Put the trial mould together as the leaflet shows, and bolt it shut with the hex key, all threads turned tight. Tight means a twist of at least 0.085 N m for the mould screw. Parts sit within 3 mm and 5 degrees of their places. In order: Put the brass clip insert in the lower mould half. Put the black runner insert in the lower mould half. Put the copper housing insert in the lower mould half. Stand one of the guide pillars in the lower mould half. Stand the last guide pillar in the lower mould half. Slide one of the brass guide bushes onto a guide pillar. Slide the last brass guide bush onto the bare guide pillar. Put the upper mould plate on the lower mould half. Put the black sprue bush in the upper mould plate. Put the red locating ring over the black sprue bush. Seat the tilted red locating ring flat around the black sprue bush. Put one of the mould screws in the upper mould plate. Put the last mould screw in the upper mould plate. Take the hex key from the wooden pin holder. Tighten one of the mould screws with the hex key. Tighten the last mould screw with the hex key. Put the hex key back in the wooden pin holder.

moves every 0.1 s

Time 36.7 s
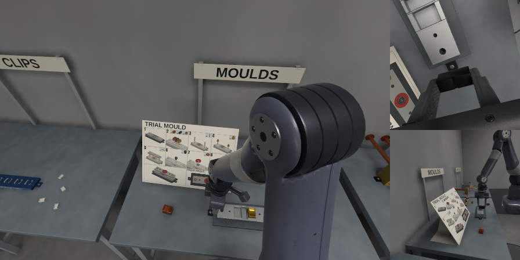C544 R523670327500600500482500402045e533536291

R556507500501496500500
R554511500500496500500
R548513500500496499500
R533513501500497499500
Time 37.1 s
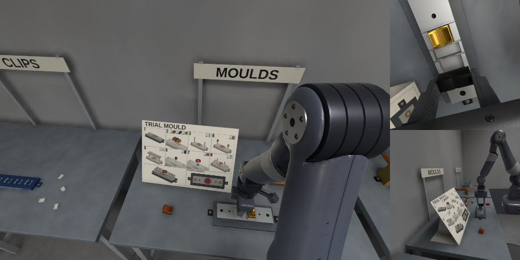C544 R545675327499600500487500401045e545538295

R520512500500498499500
R509508501
R503504500
hold
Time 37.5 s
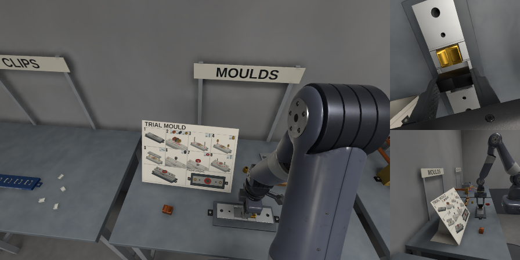C544 R550679327500600500489500401045e548540299

R500500500
hold
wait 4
R500507499500499500500
R500515499
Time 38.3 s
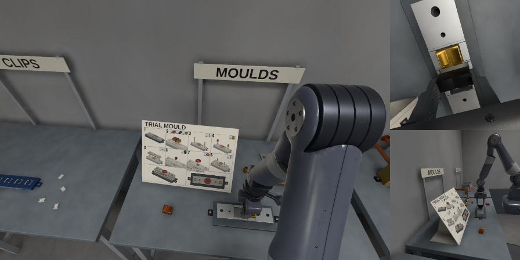C544 R550681327500600500490500401045e548541301

R500514499
R501509499
R501508499
R501511499
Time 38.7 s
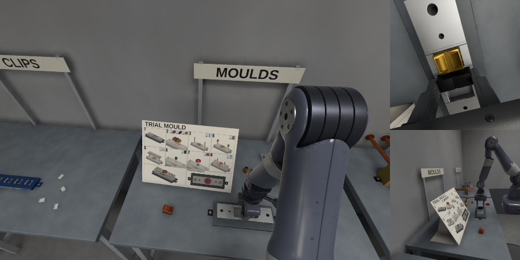C544 R550686327500600500490500401045e548545306

R501513499
R501513499
R501510499500499500500
hold
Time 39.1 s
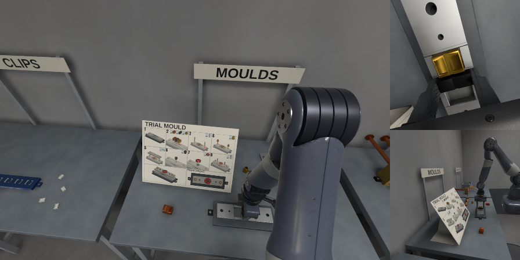C544 R550688327500600501490501401045e548547308

R501504499
R501498499
R501497499
R501497499500500500500
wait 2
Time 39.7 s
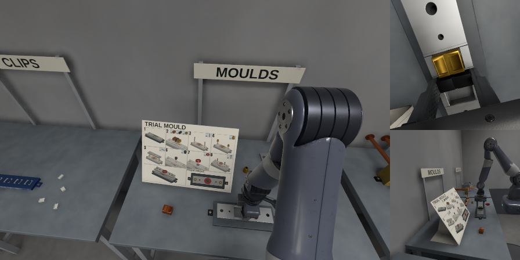C544 R550687327500600501490501400045e548546307

R501497499500500500515
hold
hold
hold
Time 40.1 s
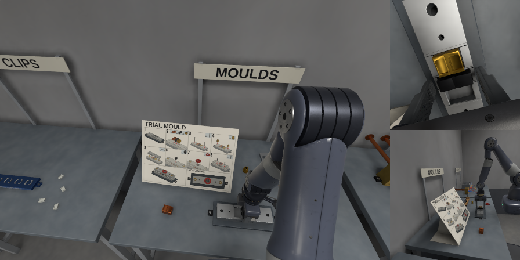C544 R550687327500600501490501400060e548546307

R499494499500498500500
R497483499500496500500
R486476500500490500500
R467477502500481500500
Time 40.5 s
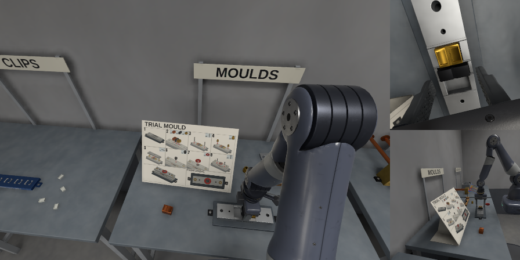C544 R548681327500600501498501400060e546541301

R453482503500476500500
R447488503500474500500
R445494503500473500500
R446498504500474500500
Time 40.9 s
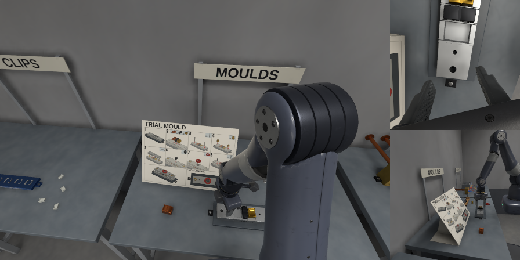C544 R526675329501600501535500406060e533539296

R445501504500474501500
R444503504500474501500
R444504504500474501500
R446506503500474501500
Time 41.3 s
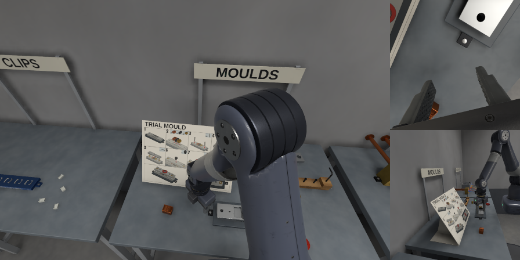C544 R502676331501600501568500427060e519542296

R446508503500474500500
R446511504500474500500
R452513503499476501500
R462514502500480501500
